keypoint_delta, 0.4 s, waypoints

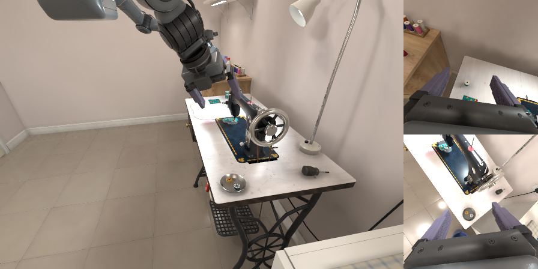R 42 181 518, 41 83 38, 91 -32 -27, 94. L 124 215 1344, 71 67 22, 29 0 -96, 94. Base. Camera 1238, -2 50 87, 100 3 0

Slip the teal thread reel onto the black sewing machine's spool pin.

R500593500499501499499501499 L500593500 B500500500
